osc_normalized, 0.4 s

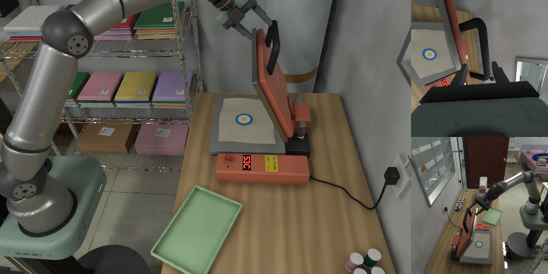R 631 431 1212, 69 11 -71, 72 -5 69, 56. Camera 593 -431 1644, -12 70 -71, 99 10 -7

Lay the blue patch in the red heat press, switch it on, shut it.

[0.292, 0.101, -0.163, -0.037, -0.021, 0.064, -0.03]
